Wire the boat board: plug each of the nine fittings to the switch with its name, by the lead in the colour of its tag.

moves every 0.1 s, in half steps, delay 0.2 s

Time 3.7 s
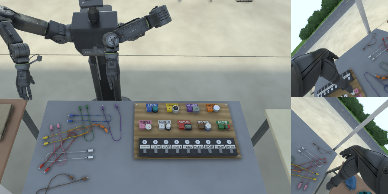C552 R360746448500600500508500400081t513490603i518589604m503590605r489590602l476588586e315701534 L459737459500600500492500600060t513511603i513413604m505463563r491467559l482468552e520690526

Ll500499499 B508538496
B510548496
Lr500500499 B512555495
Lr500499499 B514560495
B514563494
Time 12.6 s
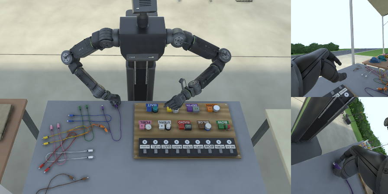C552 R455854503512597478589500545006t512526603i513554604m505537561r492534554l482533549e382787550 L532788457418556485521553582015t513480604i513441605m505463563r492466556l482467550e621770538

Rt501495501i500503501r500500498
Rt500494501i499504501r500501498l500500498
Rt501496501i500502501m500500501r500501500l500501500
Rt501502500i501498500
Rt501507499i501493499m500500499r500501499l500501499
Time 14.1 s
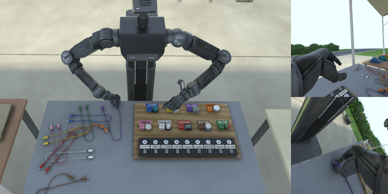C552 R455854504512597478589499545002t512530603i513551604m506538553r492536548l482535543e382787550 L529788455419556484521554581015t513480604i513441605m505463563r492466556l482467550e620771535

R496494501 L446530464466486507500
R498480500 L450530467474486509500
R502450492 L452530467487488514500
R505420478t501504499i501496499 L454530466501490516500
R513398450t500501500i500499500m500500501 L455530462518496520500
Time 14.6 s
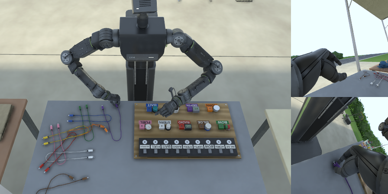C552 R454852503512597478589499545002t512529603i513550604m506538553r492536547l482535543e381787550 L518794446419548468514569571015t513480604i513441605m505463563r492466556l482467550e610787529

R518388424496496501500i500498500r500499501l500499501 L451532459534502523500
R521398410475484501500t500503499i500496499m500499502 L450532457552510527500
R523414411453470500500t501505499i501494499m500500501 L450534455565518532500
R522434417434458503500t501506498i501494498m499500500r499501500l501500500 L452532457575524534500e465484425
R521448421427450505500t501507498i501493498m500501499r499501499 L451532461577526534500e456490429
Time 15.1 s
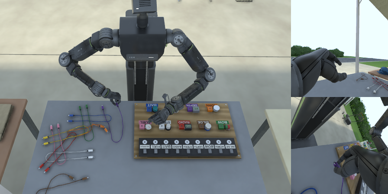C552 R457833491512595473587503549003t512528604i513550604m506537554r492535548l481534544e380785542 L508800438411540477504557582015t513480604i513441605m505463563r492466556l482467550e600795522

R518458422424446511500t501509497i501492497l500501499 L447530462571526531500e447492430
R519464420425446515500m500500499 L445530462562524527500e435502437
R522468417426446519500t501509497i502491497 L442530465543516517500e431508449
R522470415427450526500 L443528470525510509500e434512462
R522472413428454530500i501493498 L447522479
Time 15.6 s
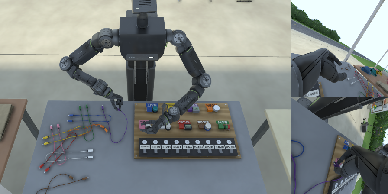C552 R462823473524574437566536567002t513529603i513550604m506538553r491536547l481535543e383787533 L497806431403522508512514598015t513480604i513441605m505463563r492466556l482467550e591794509

R523474411429462534500i501491497 L456516487
R525476411435470535500 L469510493
R526480414439482536500 L480506498
R528482414439494536500e556538457
R531484410438506534500e567546463
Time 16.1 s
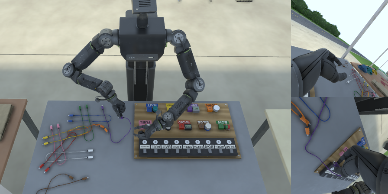C552 R467817455533545417536576555002t512529603i514550605m505538553r491536547l481535543e388791524 L488810427403519513515507599015t513480604i513441605m505463563r492466556l482467550e580796503

R533486413439516528500e576552471 L499500504
R533488419443524521500
R530490433454524513500
R528492447466520507500
R520496465479514502500
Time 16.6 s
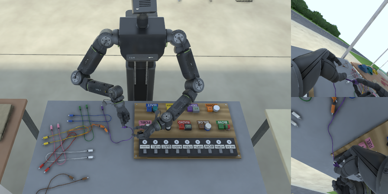C552 R472814437521514403520596518002t512529603i514550605m505538553r491536547l481535543e401799517 L487810427403519513514508599015t513480604i513441605m505463563r492466556l482467550e579796502

R513498478
Rt501507498i501493498
Rt500504499i500496499
Rt500502500i500497499m500500501r500500501l501499501
Rm500500502
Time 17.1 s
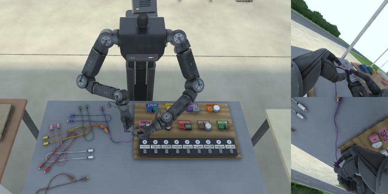C552 R475813430514502401520598505002t512529603i514550605m505538553r491536547l481535543e409804514 L487810427403519513514508599015t513480604i513441605m505463563r492466556l482467550e579796502

Rr500499502l501499502
Rt501504499m500499502
hold
L494500501500504502500
R502498502 L485502501502506502500
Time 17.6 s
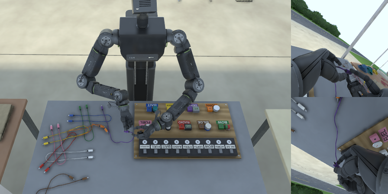C552 R475813430514502401520598505003t512528604i513550605m505537555r491535549l482534545e409804514 L487810427403519513514508599015t513480604i513441605m505463563r492466556l482467550e579796502

L477506501502510502500
L471506502502510502500
L471506502502508502500
L471506504
L474504507
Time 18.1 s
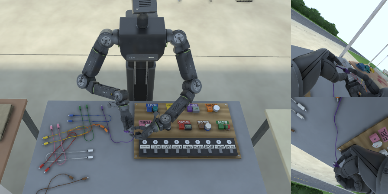C552 R475813430514502401520598505002t512528604i513550605m505537555r491535549l482534545e409804514 L484811427403518518519507598015t513480604i513441605m505463563r492466556l482467550e575797502

L478504506
L484502507
L489500506
hold
hold
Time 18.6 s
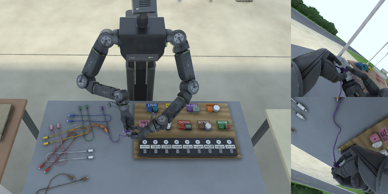C552 R475813430514502401520598505002t513528604i513550605m505537555r491535549l482534545e409804514 L479812427403517519520507598015t513480604i513441605m505463563r492466556l482467550e571798501

Lm499500500
L500498502
hold
hold
Lt500495500i500504500
Lm501500500
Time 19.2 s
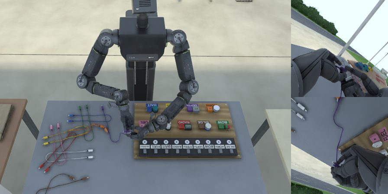C552 R475813430514502401520598505002t513528604i513550605m505537555r491535549l482534545e409804514 L479812428403517519520507598015t513480604i513441605m505463562r492466556l482467550e571798501

L499498504i500504500
Lt500496500i500505500
Lt500496500
Lt500496500i500505500
Lt500501500i500505500
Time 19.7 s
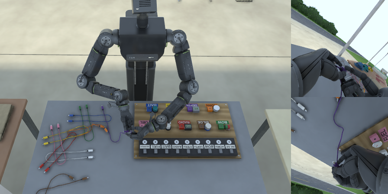C552 R475813430514502401520598505002t513528604i513550605m505537555r491535549l482534545e409804514 L479812428403517519520507598007t513475604i513447605m506463562r492466556l482467550e571798501

Li500505500
Li501505500
Lt500496499i500503499
Lt500490498i501507497m500500499r500500499l500500499
Lt501486496i502511495m500500497r500500497l501500498
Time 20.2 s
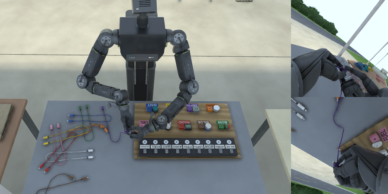C552 R475813430514502401520598505002t513528604i513550605m505537555r491535549l482534545e409804514 L479812428403517519520507598005t513476605i514452606m506463562r492466556l482467550e571798501

Rt499504499 Lt501486496i502512495
Lm500500497l501500498
Lm500500497r500500498l501500498
Lr500500498
Lm500500497r500500498l500500498
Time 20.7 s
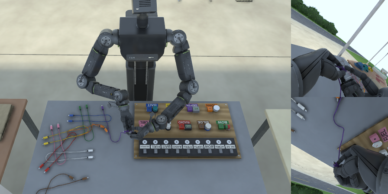C552 R475813430514502401520598505002t513528604i513550605m505537555r491535549l482534545e409804514 L479812428403517519520507598003t512473604i513453605m506463559r492466553l483467548e571798501

hold
Lm500500498r500500498l500500498
Lm500500498r500500498
Rt499502500i500498500
Rt501500500i500499500 Lm500500498r500499498l500499499
Rt500499500i500501500
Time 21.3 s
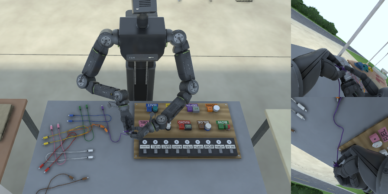C552 R475813430514502401520598505002t512528604i513550605m505537555r491535549l482534545e409804514 L479812428403517519520507598003t512473604i513453605m506463555r492467550l482467545e571798501

Rt500498500i500502500
Rt500498500i500503500
Rt500497500i500503500 Lm500499499r500499499l500499499
Rt500496500i500503500m500500502r500500502l500500501
Ri500503500r500498503l500499503
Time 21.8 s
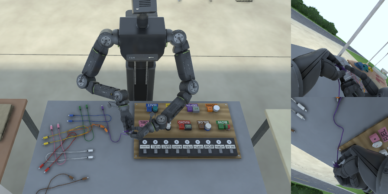C552 R475813430514502401520598505006t513526604i513553605m505537556r491535549l482534545e409804514 L479812428403517519520507598003t512473604i513452605m506463553r492466548l482466544e571798501

Rt500497500l500499503
Ri499502500m500500502r500499503l500499503 Lr499499499
R501500506l501499502
R499498514m500500502l501500501
R492500529m500500502r500500502l501500501
R483500550
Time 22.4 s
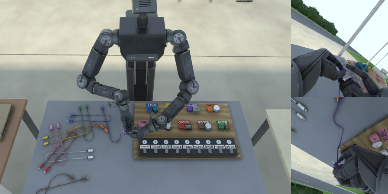C552 R475813430514502401520598505012t512522604i513557605m505536558r491533554l482533549e409804514 L479812428403517519520507598003t512473604i513452605m506462553r491464547l482465543e571798501

R469504569510502490500m500500502l500500501
R456508585528508475500m500500502
R444514590546514458500
R438516593556520448500e433470568
R436520591561526443500e432464570
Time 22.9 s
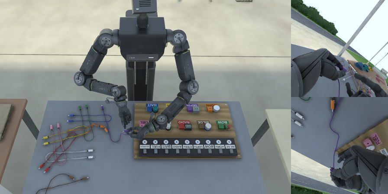C552 R471813440513507401525596510012t512522604i512557605m505536561r491533555l482533550e403803521 L479812428403517519520507598003t512473604i513452605m506462553r491464547l482465543e571798501

R436520589561532441500
R437520587563536444500
R437522587564540446500
R437524585568542451500
R435528584569544455500e448434565
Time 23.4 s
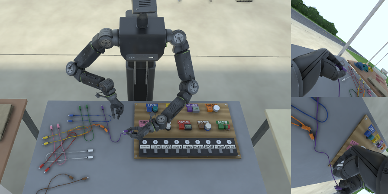C552 R458819457505542409560571536012t512522604i512557605m506536562r491533555l482533550e389795534 L478812428403517519520507598003t512473604i513452605m506462553r491464547l482465543e571798501

R433530584570544458500e452432562
R431534584573544462500e457432556
R429538587574542467500e465432552
R426544591578538469500e474440548
R425552593569532474500e485454554
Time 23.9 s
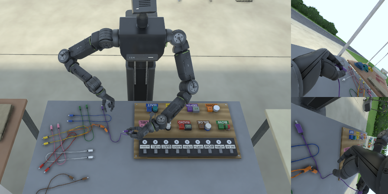C552 R445826475501578437587530539012t512522604i512557605m506536562r491533555l482533550e378782547 L478812428403517519520507598003t512473604i513452605m506462553r491464547l482465543e571799500

R425560593549522482500e497470565
R437562585529512490500
R453560566
R470548545
R485532523
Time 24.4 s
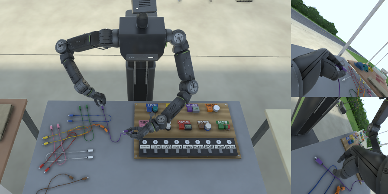C552 R431837493507596473596501527012t512522604i512557605m506536562r491533555l482533550e375774559 L478812428403517519520507598003t512473604i513452605m506462553r491464547l482465543e571798501

R494518511
hold
R502504502
L502498502
hold
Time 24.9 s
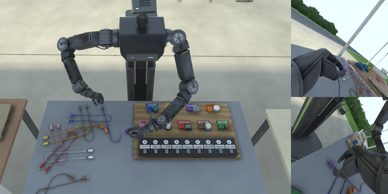C552 R427844498507597475596500526012t512522604i512557605m505536562r491533555l482533550e376774564 L478812428403517519520507598003t512473604i513452605m506462553r491464547l482465543e571798501

hold
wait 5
R511506504500496500500
R519514506502492500500
R525526507
R523534505500494500500
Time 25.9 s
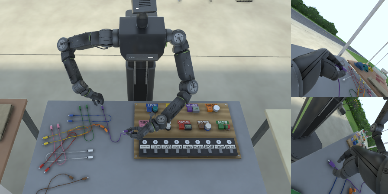C552 R427844498507597475596500527012t512522604i512557605m506536562r491533555l482533550e376775564 L478812428403517519520507598003t512473604i513452605m506462553r491464547l482465543e571798501

R520536504
R513532505
R507526504
R505520503
R504514503
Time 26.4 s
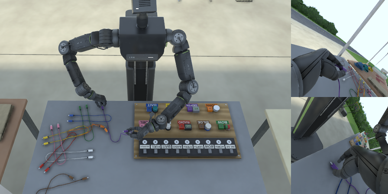C552 R431851499508597476595500530012t512522604i512557605m506536562r491533555l482533550e378779562 L478812428403517519520507598003t512473604i513452605m506462553r491464547l482465543e571798500

R502510502
hold
hold
hold
Rt500502500i500499500
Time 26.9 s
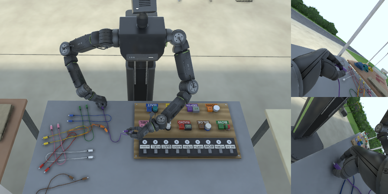C552 R431853499508597476595500530012t512522604i512557605m506536562r491533555l482533550e379781562 L478812428403517519520507598003t512473604i513452605m506462553r491464547l482465543e571798501

Rt500504500i500496500
hold
Rt501504500
Rt501504500i501495500
hold
Rt501504500i501495500
Rt500504500i501494500
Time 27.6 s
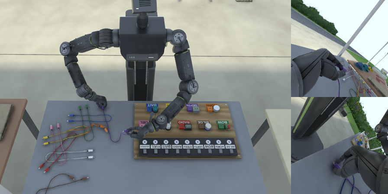C552 R431853499508597476595500530008t512525604i512556605m506536562r491533555l482533550e379781561 L479812428403517519520507598003t512473604i513452605m506462553r491464547l482465543e570798501

Ri501493499
Rt500504500i501492499m500500501
Rt500504500i501491499
Rt500502499i501494498
Rt501506498i502490497m500500499r500501499l500500499
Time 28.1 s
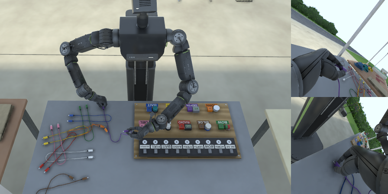C552 R431853499508597476595499530002t513530604i513553606m505536562r491533555l482533550e379781561 L479812428403517519520507598003t512473604i513452605m506462553r491464547l482465543e570798500

Rt501510496i502486495m500500497r500500497l501500498
Rt501511496 L504498501
Rt501511496i502486495m500500497r500500498l501500498 L516494499499502496500
Rm500500497r500500498l501500498 L537488498494506489500
R500492500r500500498 L576482498485514472500e572446480
